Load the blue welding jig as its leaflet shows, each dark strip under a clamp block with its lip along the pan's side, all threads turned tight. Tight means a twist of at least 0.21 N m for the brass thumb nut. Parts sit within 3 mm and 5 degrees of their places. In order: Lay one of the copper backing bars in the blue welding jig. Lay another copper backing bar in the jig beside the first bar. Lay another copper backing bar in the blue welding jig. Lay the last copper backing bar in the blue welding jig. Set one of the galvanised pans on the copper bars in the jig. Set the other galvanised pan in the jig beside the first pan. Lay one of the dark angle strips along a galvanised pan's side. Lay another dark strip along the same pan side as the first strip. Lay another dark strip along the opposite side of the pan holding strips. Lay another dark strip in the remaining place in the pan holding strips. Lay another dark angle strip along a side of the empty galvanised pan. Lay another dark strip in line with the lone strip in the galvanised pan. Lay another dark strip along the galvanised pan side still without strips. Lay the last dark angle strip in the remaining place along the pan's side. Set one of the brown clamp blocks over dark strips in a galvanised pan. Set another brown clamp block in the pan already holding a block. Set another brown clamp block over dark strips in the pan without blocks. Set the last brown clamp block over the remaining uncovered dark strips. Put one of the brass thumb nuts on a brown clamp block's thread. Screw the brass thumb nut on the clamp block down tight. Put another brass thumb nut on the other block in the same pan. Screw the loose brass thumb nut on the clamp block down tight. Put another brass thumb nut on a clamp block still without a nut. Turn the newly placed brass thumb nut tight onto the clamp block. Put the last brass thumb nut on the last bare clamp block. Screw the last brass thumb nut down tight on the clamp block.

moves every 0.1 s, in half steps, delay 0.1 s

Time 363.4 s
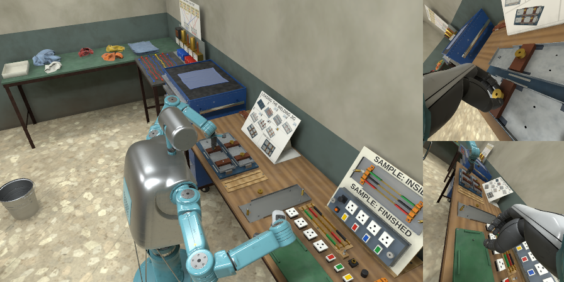C535 R552753452506597525520474594022t515529624i522565625m504565625e482730395 L491785637500600500482500402018t515471624i524438626m507438625e426723655

L500500500500610500500t503476492i497514495m499510496
L500500498500608500500t503473490i497516494m499512495
L500500498498606498500t504470488i497518493m499513494
L500500498498600498500t504468487i497519493m500514494
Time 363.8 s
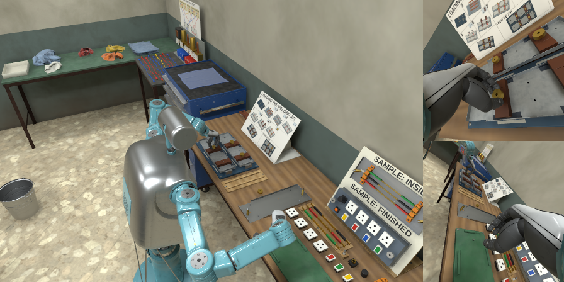C535 R552753452506597525520474594022t515529624i522565625m504565625e482729395 L491785637499600501418500442018t515471624i524437626m506438625e402730654

L498500498498594498500
L498500498500590500500
L500500498500588500500t505469487
L500500498498588500500
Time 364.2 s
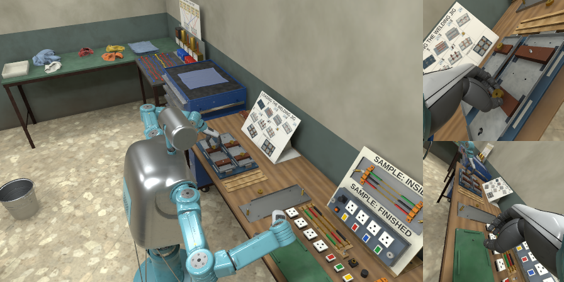C535 R552753452506597525520474594022t515529624i522565625m504565625e482729395 L491785637500600501400500506018t514470624i524437626m507438625e396732652

L500500500498592500500
L500500498500598500500
L498500498500602500500e570474516
L498500498500606500500t504471489
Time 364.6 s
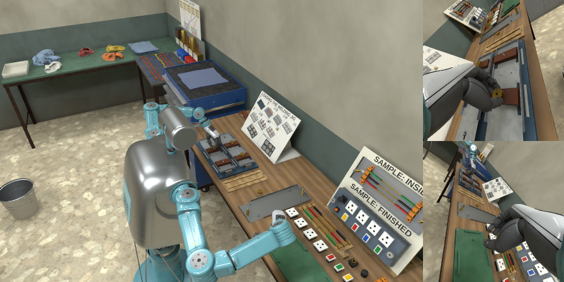C535 R552753452506597525520474594022t515529624i522565625m504565625e482729395 L491785637500600500426500568018t515470624i524437626m507438625e407729655

L498500498500610500500m498513494e599470507
L498500498500612500500t503469487i497520492m498514493
L498498500502608500500t501469487m499512494
L498498498502596500500i496521492e585486489
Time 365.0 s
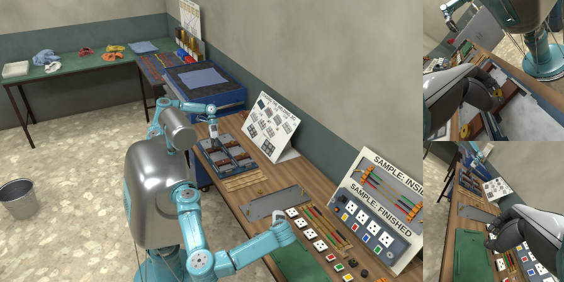C535 R552753452506597525520474595022t515529624i522565625m504565625e482730395 L491785637501600499496501600016t520469624i525437626m504440625e427725655

L498498498502572502500
L496498499500538502500t496471488
hold
Lt493471488
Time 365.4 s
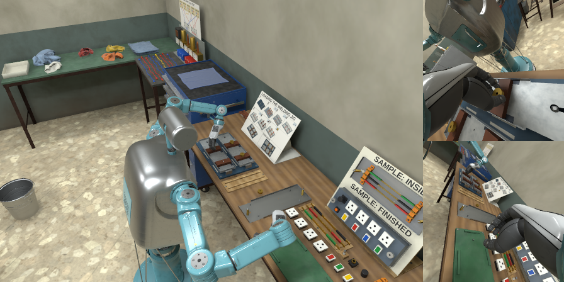C535 R552753452506597525520474595022t515529624i522565625m504565625e482729395 L491785637500600499536501593015t523469624i524437626m504441624e435723654

L496498501502502500500
Lt491471488
Lt493475490i497518493m501509495
L496496501500498502500t496489497i499508498m501504498
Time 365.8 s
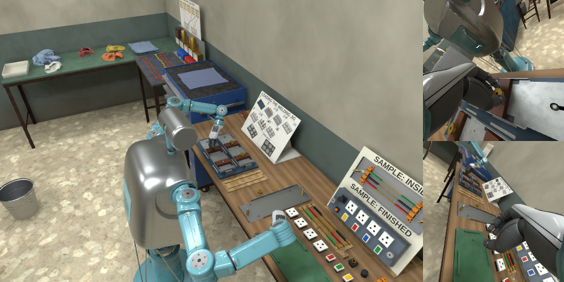C535 R552753452506597525520474595022t515529624i522565625m504565625e482729395 L491785637501600499537500593015t522469624i524437626m504441624e435723654

L496494501500492502500t501500500i500499500m500499500
L496494501502478500500t501501500
L496496501502464500500t500501500i499498500m500498500
L496498501500450500500t500501500i499498500m500498500
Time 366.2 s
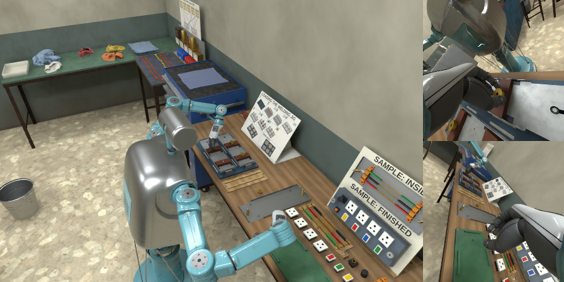C535 R552753452506597525520474594022t515529624i522565625m504565625e482729395 L491785637500600500527500596020t523472624i525435626m504439625e432724654

L498500500500440500500t500503499i500495499m500496499
L498502500500432500500t496505500m501493500e440504506
L498502500500432500500t494505500i500497500m502493500
L500502500500454500500t494502500m502496500
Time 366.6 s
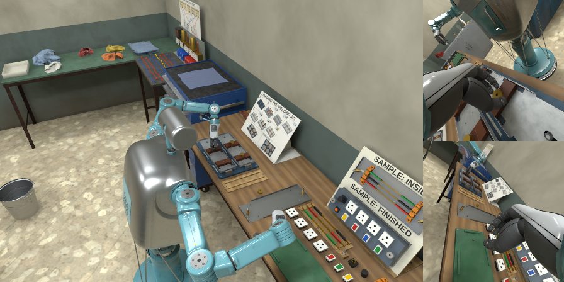C535 R552753452506597525520474594022t515529624i522565625m504565625e482729395 L490785637500600500483500599029t520476624i524430625m504433625e420725656

L500502502500480500500t497500500m501499500
Lt498499500
hold
hold
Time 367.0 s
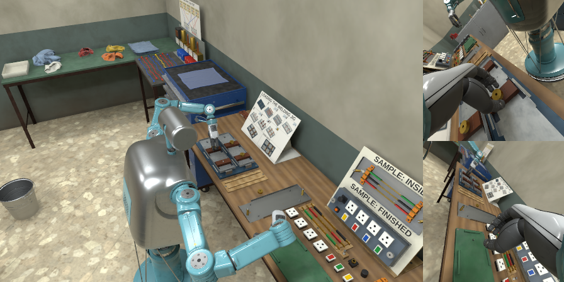C535 R552753452506597525520474594022t515529624i522565625m504565625e482729395 L490785637500600500469500595031t515476624i524430626m506430625e417726656

Lt500497500i500506499m500504500
Lt500496500
Lt500496500i500506499m501504500
Lt500497500i500504500m501504500
Lt500501500i500499500m500504500
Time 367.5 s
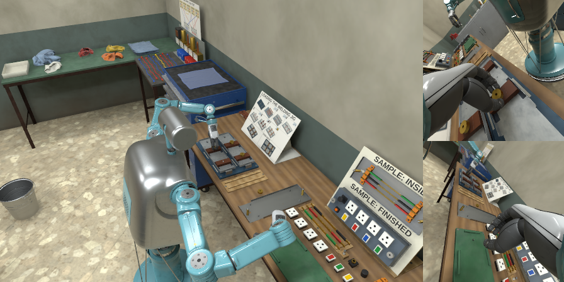C535 R552753452506597525520474594022t515529624i522565625m504565625e482729395 L491785637500600500469500595023t515474624i524435625m507436625e417726656

Lt500498500i499500500m500501500
Lt501484496i498507498m499506497
Lt502476492i498511497m499510495
L500500500500516500500
L500500500500556500500t501478493i499511497m500511496
L500500500500574500500t501477492i499512496
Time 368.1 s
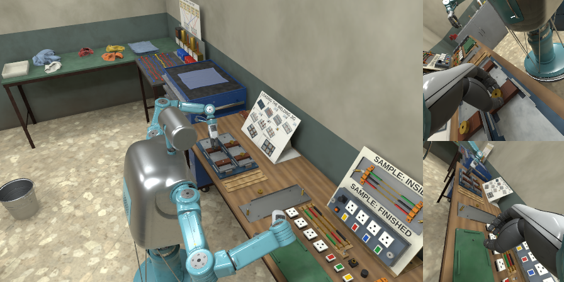C535 R552753452506597525520474595022t515529624i522565625m504565625e482729395 L490785637500600500478500598019t517470624i523436625m506436625e422725655

L500500498500548500500t499474490i498515495m500512495
Lt499471488i497517494m500512494
Lt499469487
Li498518494
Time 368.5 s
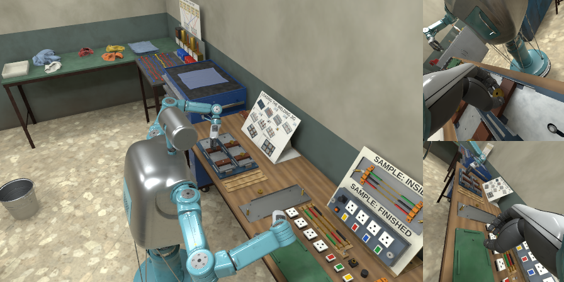C535 R552753452506597525520474595022t515529624i522565625m504565625e482729395 L491785637500600500507500600018t518470624i523436625m506439624e428725655

L496500499500504502500e506492499
L496500501500528502500e526492496
L498500500500560500500
L496500499502580500500t498470487e565492487
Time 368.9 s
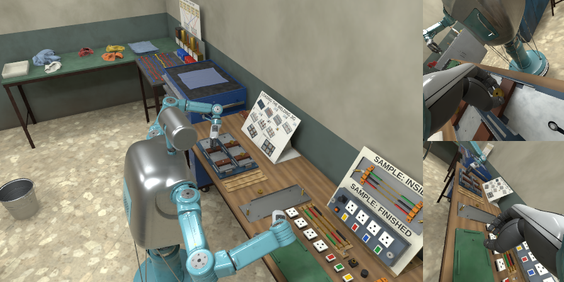C535 R552753452506597525520474594022t515529624i522565625m504565625e482729395 L491785637500600500520500598017t518470624i524435626m506439624e433724654

L496500499502582502500
L494500501502558502500
L494500503500526502500t494471488i496519493m500509496
hold
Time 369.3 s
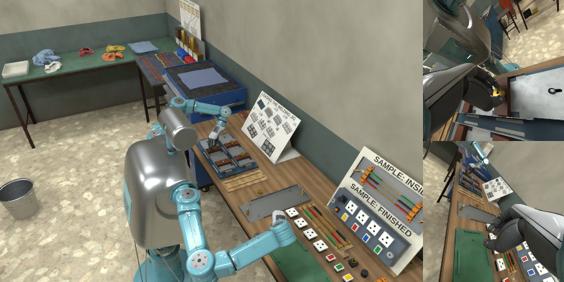C535 R552754452506597525520474594022t515529624i522565625m504565625e482729395 L492785637500600500562500579016t522469624i525435626m505441624e442723652

hold
Lt491471487m501508496
Lt496482494i499512496m501505498
L494500503502496500500t499497499i500502499m500501499
L494500503502492500500t500501500i500499500m500499500
L494498503502488502500t500501500i499499500m500498500
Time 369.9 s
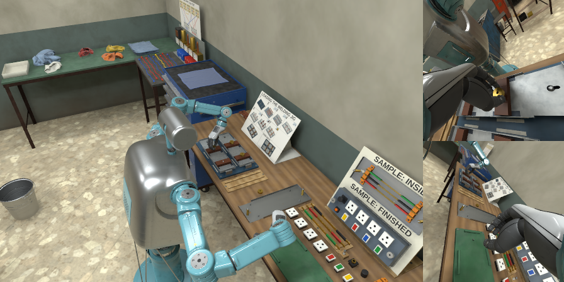C535 R552753452506597525520474594022t515529624i522565625m504565625e482729395 L492785637500600500561500579018t522470624i524434626m504441624e441723652

L496490501500486502500t500502500i500498500m500497500
L501472496500488500500t500502500i500497500m500497500
L514460477500476500500t498507500i500494500m500491500e494480499
L541466440502448500500t495509500i500493500m501488501e502480498
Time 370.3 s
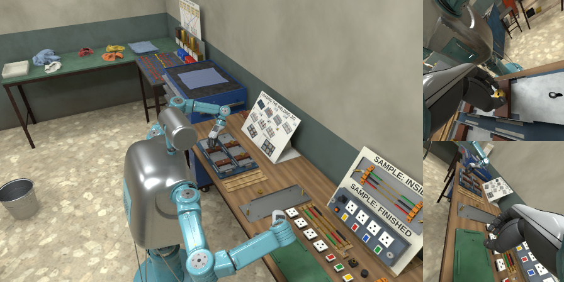C535 R552753452506597525520474595022t515529624i522565625m504565625e482730395 L492781636500600500553500585024t522473624i524431626m504437624e440721652

L562476410500424500500e500486498
L572484396500410500500t496504501m502495501e500488498
L575486392498406500500e503480495
L575490390498404498500t498500500m501499500e509472492
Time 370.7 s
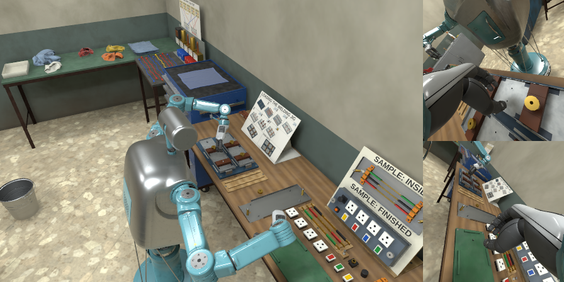C535 R552753452506597525520474595022t515529624i522565625m504565625e482729395 L504777618499600501501499600041t517482624i524425626m506426625e441717651

L573494394500406498500e518466485
L568498399500414498500e534450474
L563500406497422496500e547416453
L548502427497438496500
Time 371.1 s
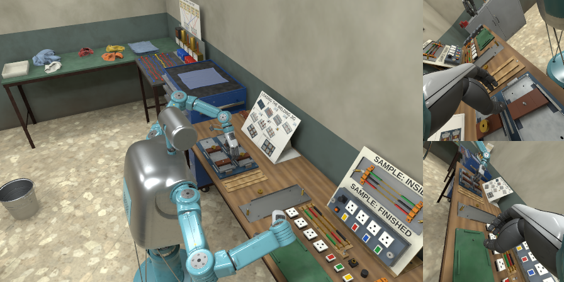C535 R552753452506597525520474595022t515529624i522565625m504565625e482730395 L519776596498600501441498581041t515481624i524425626m507425625e448706645

L534500450497456496500
L524504463498468498500
L525504467500470498500
L525502465500470498500
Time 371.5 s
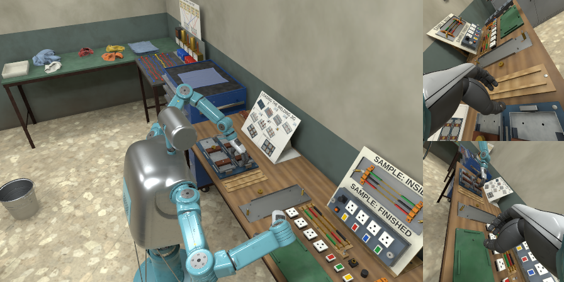C535 R552753452506597525520474595022t515529624i522565625m504565625e482729395 L527777586499600500419500558041t515481624i524425626m507425625e457691633

L523502466500470500500e536440413
L523504468500470500500e532464428
L523506466500470500500e532486448
L524506463500468500500e531506470
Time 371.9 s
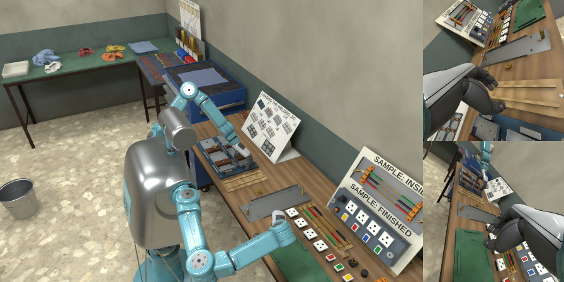C535 R552753452506597525520474595022t515529624i522565625m504565625e482730395 L532778579499600500408499540041t515481624i524425626m507425625e464683617

L528506463500466500500e533524490
L528506463500466498500e534532496
L528506461500466498500e537534490
L543510440500450498500e559548466
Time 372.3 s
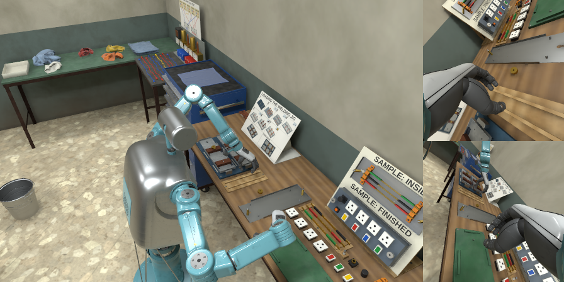C535 R552753452506597525520474595022t515529624i522565625m504565625e482730395 L537779571500600500401500517041t515481624i524425626m507425625e471688615

L560520415500428500500e586574433
L562532410500424500500e591592413
L548546425500436500500e574602420
L529548455500460498500e548588449
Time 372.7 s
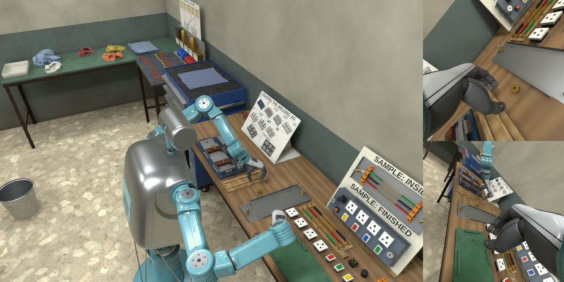C535 R552753452506597525520474595022t515529624i522565625m504565625e482729395 L549784555499600500405499470041t515481624i524424626m507425625e488706600

L511544482e526568483
L503528495500496500500e511542502
L500512500e503516504
hold
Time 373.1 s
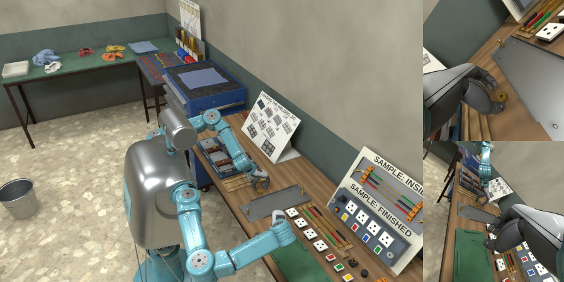C535 R552753452506597525520474595022t515529624i522565625m504565625e482730395 L551791551500600500409499458041t515481624i524425626m507425625e492716598

hold
hold
L500514500500504500500e501516508
L500526500500506500500e504534511
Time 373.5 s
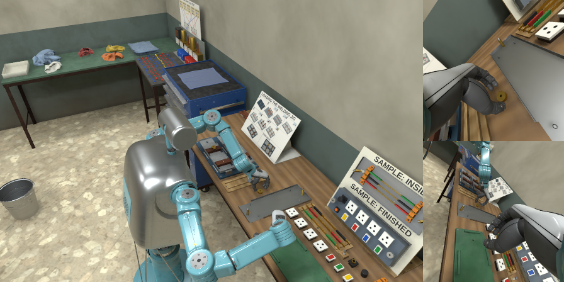C535 R552753452506597525520474594022t515529624i522565625m504565625e482729395 L551791551500600500409500458041t515481624i524424626m507425625e492717598

L500530500e504542511
L502524502e503534508
L500514500e502518502
L500506500e500506502
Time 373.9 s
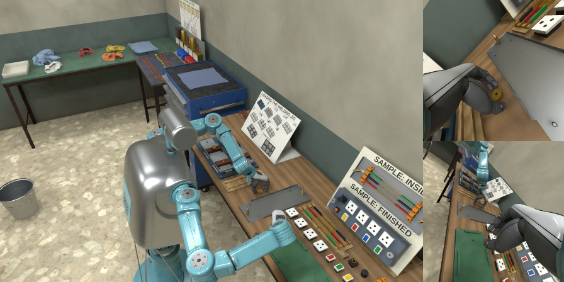C535 R552753452506597525520474594022t515529624i522565625m504565625e482730395 L551797551500600500408499460041t515481624i524425626m507425625e492723600

hold
hold
Lt500495500i500506499m500505500
hold
Li500505500m500505500
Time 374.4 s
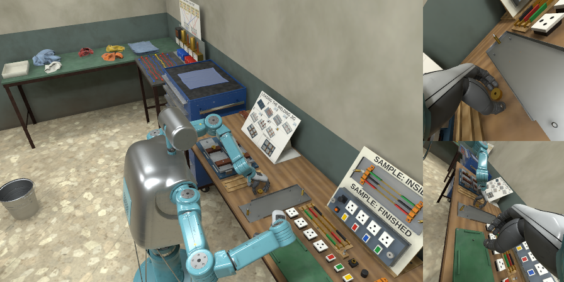C535 R552753452506597525520474594022t515529624i522565625m504565625e482730395 L551797551500600500408500460036t515479624i524428625m507428625e492723600

Lt500496500i500504500m500505500
Li500504500m500505500
Lt500497500i500505500m500505500
Lt500496500i500504500m500505500
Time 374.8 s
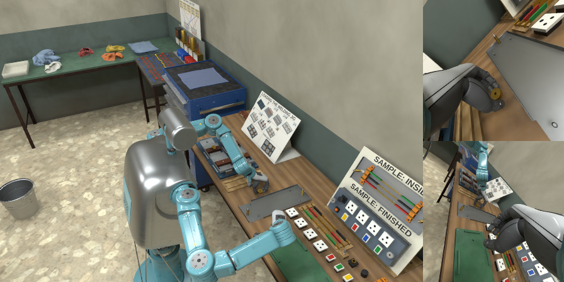C535 R552753452506597525520474594022t515529624i522565625m504565625e482730395 L551797551500600500408500460026t516475624i524433625m507434625e492723600

Li500504500m500505500
Lt499501500i500505500m500499500
Lt500496499i500502500m500502499
Lt501484496i499505498m499507497
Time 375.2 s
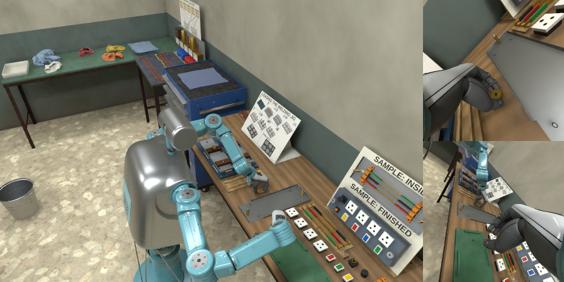C535 R552753452506597525520474594022t515529624i522565625m504565625e482730395 L551797551500600500408500460023t515474625i524437626m507436626e492723600

Lt502478494i499507497m499510496
L500488500t501483496i499506498m500508497
L500468500t501482494i499508497m500510496e496500513
L491444510500496498500e492490524
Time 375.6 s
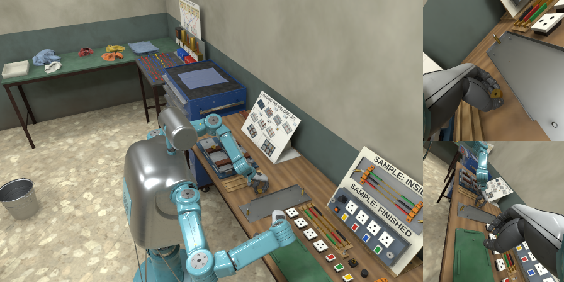C535 R552753452506597525520474594022t515529624i522565625m504565625e482730395 L551795551500600500408500460019t516471624i524437625m506437625e492723601

L478426526500488500500
L460424549500476500500
L437444572500464502500t502480493i498509497m499511495
L424466588500456502500t502478492i498510497m499512495e464468563
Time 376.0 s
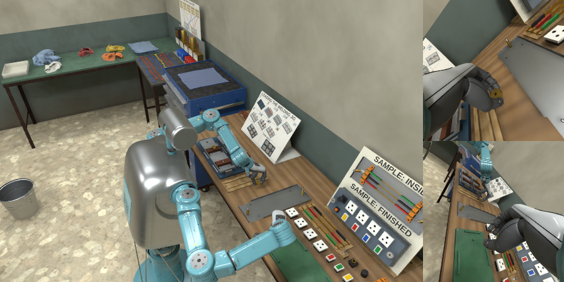C535 R552753452506597525520474594022t515529624i522565625m504565625e482730395 L545781558501600499414500449019t516471624i524438625m507437625e488716610

L420476593500454502500t502475491i498511496m499514494e458462562
L419482595500452502500i498512496e455464558
L417488595500452502500e453478559
L417498597500452502500e451490559
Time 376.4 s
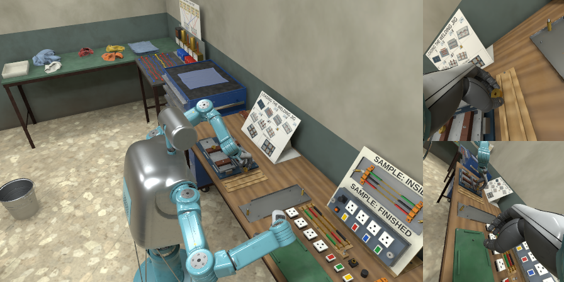C535 R552753452506597525520474594022t515529624i522565625m504565625e482730395 L528776577501600499435500424018t516471624i524438625m506437625e478710623

L417504597500450502500
L417510595501452504500e443502560
L422512590501454504500e442496553
L437520572502464502500e454502540
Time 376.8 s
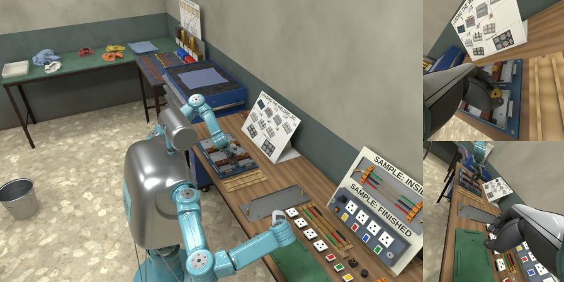C535 R552753452506597525520474594022t515529624i522565625m504565625e482729395 L511777597501600499464499407018t516471624i524438625m506437625e466709636

L463528543502478502500e477510522
L485526519500490502500
L495514505
hold
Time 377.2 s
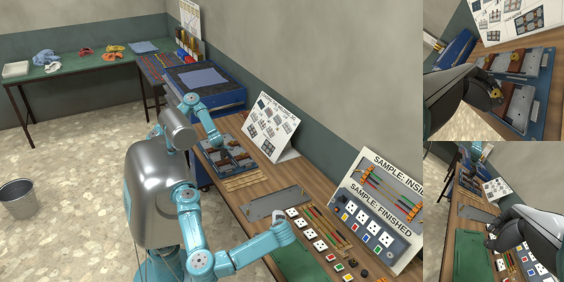C535 R552753452506597525520474594022t515529624i522565625m504565625e482730395 L504782605500600499478499403018t516471624i524438625m506437625e463711639

hold
hold
L502506502505500503500
L504514501505500505500
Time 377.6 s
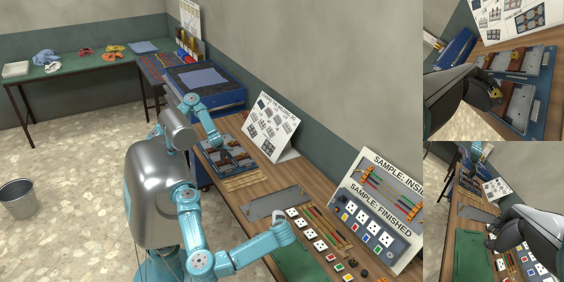C535 R552753452506597525520474594022t515529624i522565625m504565625e482730395 L504783605499600500478500403018t516471624i524438625m506437625e464711639

L504516501
L500512500
L500506500
L500502500502500500500
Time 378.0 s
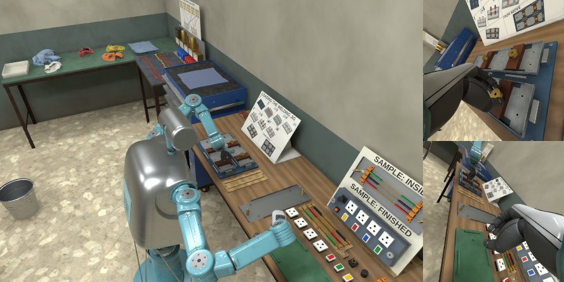C535 R552753452506597525520474594022t515529624i522565625m504565625e482730395 L505785605498600501478501403018t516471624i524438625m506437625e465713638

Lt500475491
hold
hold
L500502500500548500500t501471488i498513495m500515493
